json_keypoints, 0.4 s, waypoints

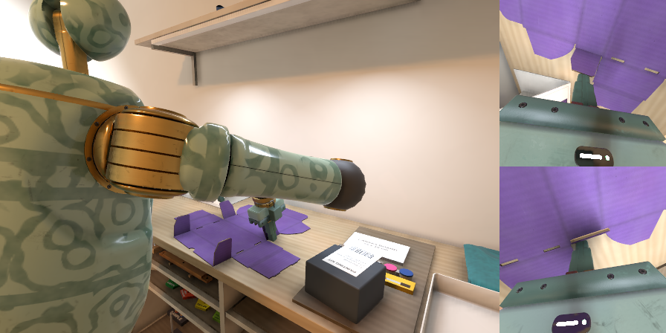R 542 -147 14, 24 -6 -97, 95 -19 24, 0. L 595 113 70, 25 -2 -97, -95 17 -25, 0. Base. Camera -89 -533 394, 78 58 -21, 59 -80 -1
{"right": {"points": [513.9, -140.0, 130.0, 532.8, -145.2, 11.2, 551.8, -149.1, 16.1]}, "left": {"points": [565.2, 115.9, 186.0, 585.7, 115.0, 67.4, 604.8, 111.6, 72.4]}, "base": [0.0, 0.0, 0.000]}

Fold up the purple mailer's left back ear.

{"right": {"points": [515.2, -137.2, 125.6, 534.1, -140.3, 6.7, 553.1, -144.2, 11.5]}, "left": {"points": [555.2, 58.5, 143.6, 573.8, 55.5, 24.7, 592.9, 51.9, 29.4]}, "base": [-0.1, -0.3, -0.002]}
